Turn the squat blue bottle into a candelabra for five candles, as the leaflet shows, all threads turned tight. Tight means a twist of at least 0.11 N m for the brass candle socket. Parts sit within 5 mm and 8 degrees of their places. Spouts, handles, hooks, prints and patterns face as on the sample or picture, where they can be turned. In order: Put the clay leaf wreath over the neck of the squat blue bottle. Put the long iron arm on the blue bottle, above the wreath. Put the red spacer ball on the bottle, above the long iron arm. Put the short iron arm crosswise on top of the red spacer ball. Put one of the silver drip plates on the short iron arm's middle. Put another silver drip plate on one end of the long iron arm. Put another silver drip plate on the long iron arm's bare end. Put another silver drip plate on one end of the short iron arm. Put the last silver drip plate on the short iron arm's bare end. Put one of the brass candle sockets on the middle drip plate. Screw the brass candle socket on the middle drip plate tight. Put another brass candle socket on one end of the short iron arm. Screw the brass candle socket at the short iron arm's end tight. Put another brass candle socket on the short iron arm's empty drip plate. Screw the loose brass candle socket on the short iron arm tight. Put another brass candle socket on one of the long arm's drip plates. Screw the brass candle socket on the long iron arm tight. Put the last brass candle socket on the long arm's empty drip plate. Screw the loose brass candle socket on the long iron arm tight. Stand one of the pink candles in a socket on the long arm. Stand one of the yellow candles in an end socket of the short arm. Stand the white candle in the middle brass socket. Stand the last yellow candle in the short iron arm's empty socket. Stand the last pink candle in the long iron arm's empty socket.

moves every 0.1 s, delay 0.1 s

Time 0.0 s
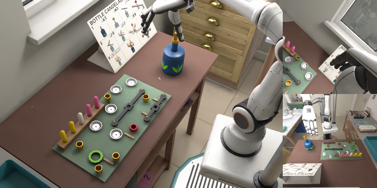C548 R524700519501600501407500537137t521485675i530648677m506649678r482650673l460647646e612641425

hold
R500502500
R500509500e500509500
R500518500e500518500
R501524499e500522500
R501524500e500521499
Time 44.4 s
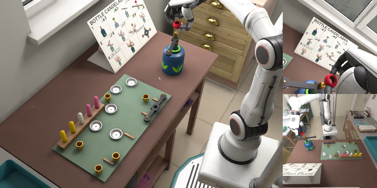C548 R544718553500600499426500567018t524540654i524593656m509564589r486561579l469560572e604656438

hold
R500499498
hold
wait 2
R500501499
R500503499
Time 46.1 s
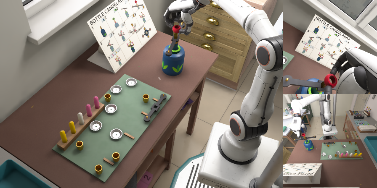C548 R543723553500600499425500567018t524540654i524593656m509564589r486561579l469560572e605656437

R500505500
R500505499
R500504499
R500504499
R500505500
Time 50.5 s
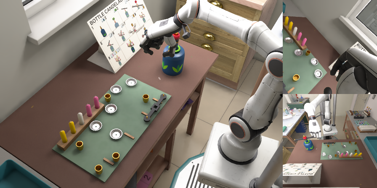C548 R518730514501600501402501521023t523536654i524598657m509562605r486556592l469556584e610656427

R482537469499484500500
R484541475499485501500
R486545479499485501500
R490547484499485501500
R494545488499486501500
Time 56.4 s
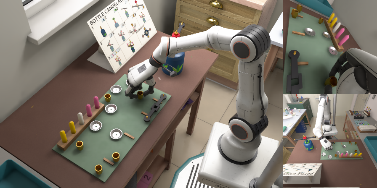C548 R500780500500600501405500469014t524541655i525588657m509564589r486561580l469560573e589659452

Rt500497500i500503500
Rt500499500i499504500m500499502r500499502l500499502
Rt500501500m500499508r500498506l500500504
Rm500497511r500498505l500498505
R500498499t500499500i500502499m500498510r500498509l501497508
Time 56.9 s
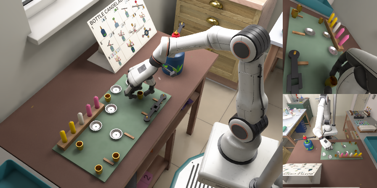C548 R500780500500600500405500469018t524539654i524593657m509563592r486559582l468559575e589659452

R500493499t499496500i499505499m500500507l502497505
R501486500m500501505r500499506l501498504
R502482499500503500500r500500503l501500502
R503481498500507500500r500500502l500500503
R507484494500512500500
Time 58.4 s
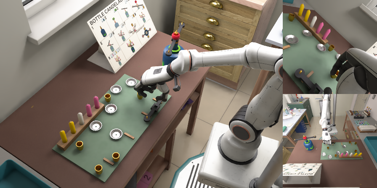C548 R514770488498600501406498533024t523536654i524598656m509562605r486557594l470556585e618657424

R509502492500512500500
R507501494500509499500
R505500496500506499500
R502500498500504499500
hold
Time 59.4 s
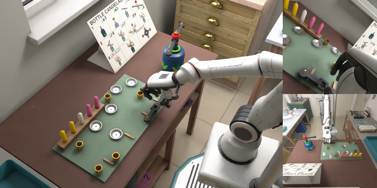C548 R519771484498600502415497552024t523536654i524598656m509562605r486557594l470556585e627659420

hold
R500500501500500500500
hold
hold
hold
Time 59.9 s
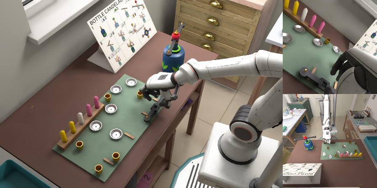C548 R518774484499600501414498552024t523536654i524598656m509562605r486557594l470556585e625659422

hold
R500502500
R500508500e501509499
R501516500e502518499
R501519500e502522499
R500516500e501519499
R500510500e501512500
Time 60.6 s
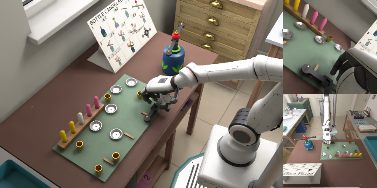C548 R518780484499600501414499552024t523536654i524598656m509562605r486557594l470556585e625665422

hold
hold
hold
hold
R500501500t501503500i501497500
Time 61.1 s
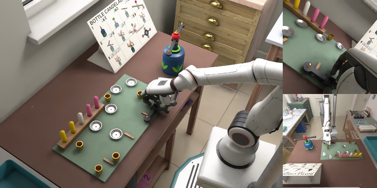C548 R518782484499600501414498552024t523536654i524598656m509562605r486557594l470556585e625668422

Rt501505500i501495500
hold
R500500499i500495500
Rt500502500i500495500
Ri500495500
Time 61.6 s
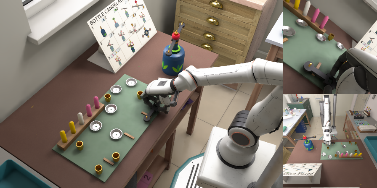C548 R518782484499600501414498552016t524540655i524592656m509562605r486557594l470556585e625668422

Rt500500499i500498499
Rt500506497i501493496m500500497r500500497l500500497
R500500501t501513495i502488494m500499495r500500496l501500496
R501500501t502515495i503486494r500500496
Rt502516495i503485494m500500495r500500496l501501496
Rm500500495r500500496
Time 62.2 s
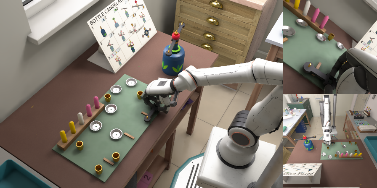C548 R518783484499600501414498552012t524542654i525589655m509561601r486557590l470556581e625668422

Rr500501496l501501497
Rt502515494m500500496r500501496l500501497
R500498500m500500496r500501496l500501497
R500495500
R501488500m500501496r499501497l500501497
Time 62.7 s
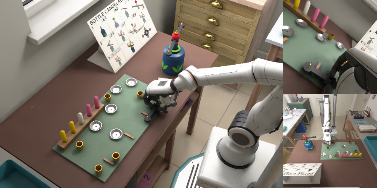C548 R518782484499600501414499552012t524542654i525589656m509562594r486558584l470558576e625668422

R501480500
R500470501500503500500m500502498r499502498l500501498
R499461502500509500500
R498455506500514500500
R497452510500517500500m500501499r500502498
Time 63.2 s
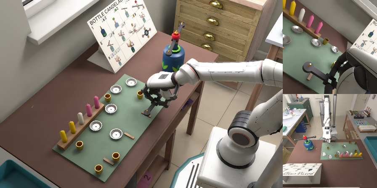C548 R518770484498600501418498557013t524542654i525589656m509564590r486559581l469559573e632670418

R495452515500518499500
R494453520500517499500
R493456525500517499500
R494458528500517499500
R494460532500517499500
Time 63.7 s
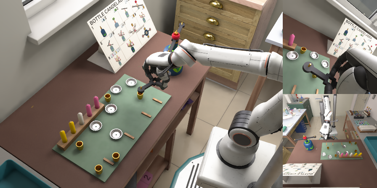C548 R516745493498600501440498580013t524543654i525589656m509565589r486561579l469559572e632670421

R496463536500517499500
R499465539501518499500
R502468541501518499500
R505472542501517499500
R509476544501517500500
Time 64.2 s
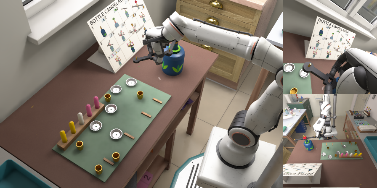C548 R515725512499600501470499595013t524543654i525589656m509565589r486561579l469559572e618666427

R515479544501517500500
R521482543501517499500
R526486542501517499500
R531491539501517499500
R535495536501518500500
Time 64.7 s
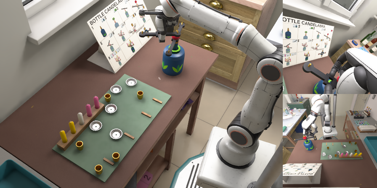C548 R524714535500600501501499600013t524543654i525589656m509565589r486561579l469559572e606665434

R536500532501517500500
R533506526501515499500
R527511519501512498500
R518512512501509499500
R510511506500506499500
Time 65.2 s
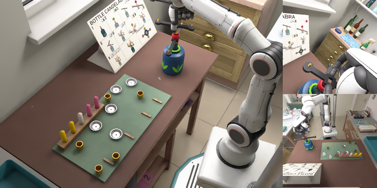C548 R542715551500600501529499596013t524543654i525589656m509565589r486561579l469559572e603665438

R504507501500503499500
hold
hold
R500499500
hold
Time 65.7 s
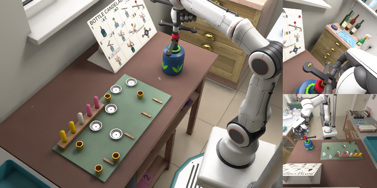C548 R544719552500600501535499594013t524543654i525589656m509565589r486561579l469559572e602665438

hold
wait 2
R500498499
Rt503515494
hold
hold
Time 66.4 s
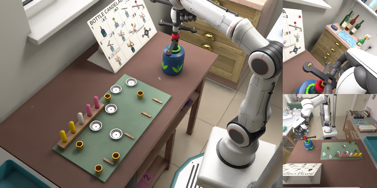C548 R544719552500600501535498594013t525543654i525589656m509565589r486561579l469559572e602665439

R500500500
R500503500
R500505500500501500500
R500504500
R500504500
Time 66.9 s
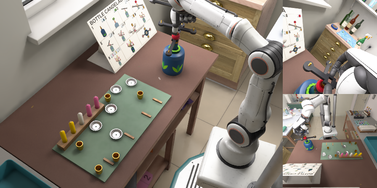C548 R544720552500600501536499593013t526543654i525589656m509565589r486561579l469559572e602665439

R501504500
R501504500
R500504499
R500504499
R500504500
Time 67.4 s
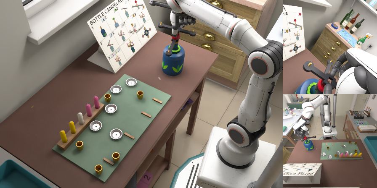C548 R544723552501600501536499593013t526543654i525589656m509565589r486561579l469559572e602665439

R501504500
R501505499
R501504499
R500504500
R500504500
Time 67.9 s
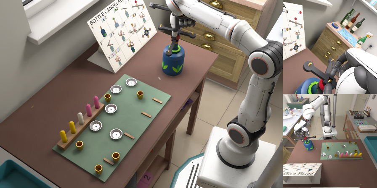C548 R544726552501600501536499593013t526543654i525589656m509565589r486561579l469559572e602665439

R500505500
R501506500
R501505500
R501504500
R500499500500500500500
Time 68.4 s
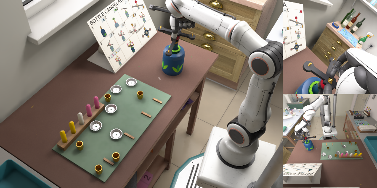C548 R544728552500600502535498593013t526542654i526589656m509565589r486561579l469559572e602665439

hold
hold
R501499500
hold
hold
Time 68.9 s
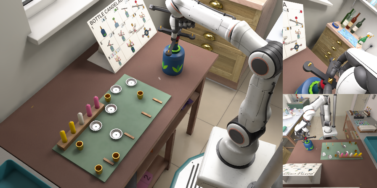C548 R544728552500600502535498594013t526542654i526589656m509565589r486561579l469559572e602665439

R501500500499501499500
R501501500
hold
hold
R500499500
hold
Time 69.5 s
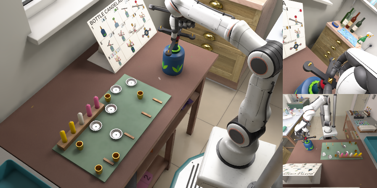C548 R544728552501600501536499593013t526542654i526589656m509565589r486561579l469559572e601665439

hold
hold
Rt501509497i501490496
Rt500501500i500498500
Rt500499500i500501500
R501500499t500499500
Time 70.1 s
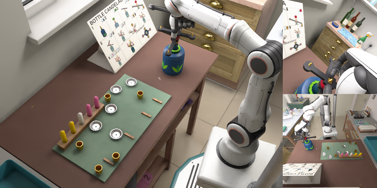C548 R544728552501600501536499593015t526541654i525590657m509565589r486561579l469559572e601665439

Rt500499499i500502499
Rt500499499
hold
Rt500499500
R500497500r501500500l499500500
R500492500t500500501i500501500m500499504r501499502l500499502
R501484500t499501501m500499507r500499502l500499502
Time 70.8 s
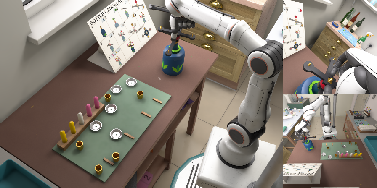C548 R544728552501600501536499593019t525539653i525592656m509565589r486561579l469559572e601665439

R501476500i499501500m500499508r499497508l501498507
R500472500t499500500m500500508r499498506l501499505
R500474499m500499508l502497505
R500481499m500499507r500500503l501498504
R500491500l501499505
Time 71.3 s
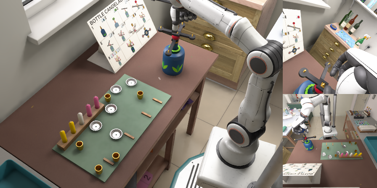C548 R544716552501600501536499593018t525539654i524594656m509563601r486558587l469556579e601665440

R500498500r500500503
Rm500500501r500500503
Rr500500503
Rt500500501i500501502
Rt500494508i499510512m499501508
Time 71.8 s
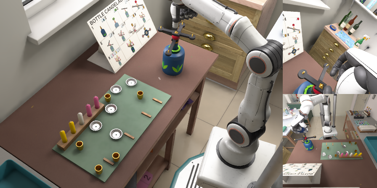C548 R544714552501600501536499593018t524539654i524594656m509562605r486558592l470555584e601665440

Rt499476520i500527520m498513541
Rt500463521i504544518m498550566r500499501
Rt499457512i509537508m499582558
Rt498471502i507523500m502572528
Ri506509498
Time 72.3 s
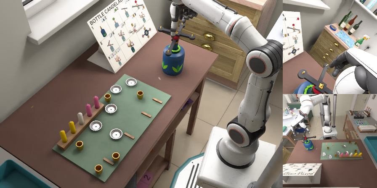C548 R544714552501600501536499593119t524494678i530642679m507627678r486557593l470555584e601665440

Rt498494498m502511499
hold
R500497499500499500500t499505501i500496501m500496500
R499492499500498500500t500513501i500490501m500490500
R495487497500496500500t500515501i500487501m500488500
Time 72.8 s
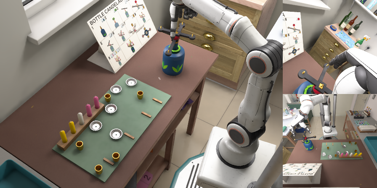C548 R544713552502600501535499594136t521488676i534645678m509646678r486557594l470555584e601665440

R486486492500494501500t500511500i500489500m500488500
R476491487500492501500t500511500i500490500m500488500
R466501482500489500500t500512500i500490500m500488500
R460511480500488500500t500512500i500490500m500488500
R460518480499487501500t500511500i500490500m500488500
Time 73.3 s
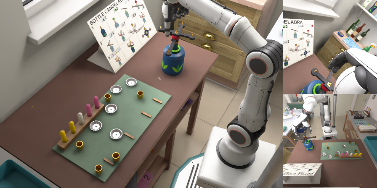C548 R532710546502600501521499598095t521510677i533626678m509626678r486557593l470555584e600665440

R462523480499487502500t500510500i500490500m500488500
R464527480499487502500t500509500i500489500m500488500
R465529481499487502500t500509500i500489500m500488500
R466531482499487501500t500509500i500488500m500488500
R468533484500487501500t500509500i500488500m500495500
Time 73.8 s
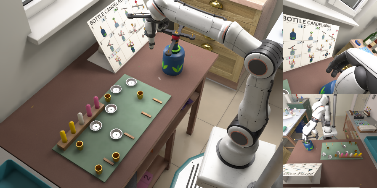C548 R511724536501600500496500600061t521525677i533609678m509606678r486557594l470555584e598665440

R471535485500488502500t500508500i500494500m500495500
R473537485499488502500t500503500i500496500
R475539486499487502500t500499500i500498500m500499500
R478540489499487502500t500505499i500495499m500497499r500500499l500500499
R482542491499488502500t500502500i500499500m500499500r500500501l500500501
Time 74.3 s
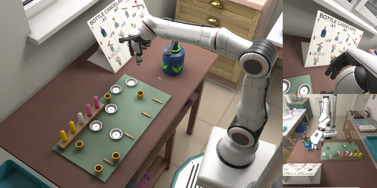C548 R495744528501600499472501596046t521532677i533599678m509600678r486557593l470555584e594666442

R486541492499489502500i500501500r500500501l500500501
R492535495500491502500
R497527498500493502500
R500519499500495501500
R501511500500497501500
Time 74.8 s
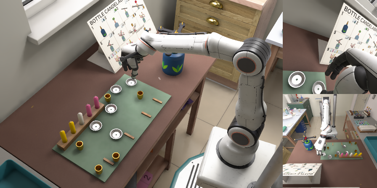C548 R489763525500600498455502589043t521535677i533599678m509598678r486557594l470555585e590666444

R501505500
hold
R501499500
hold
hold
R501508500
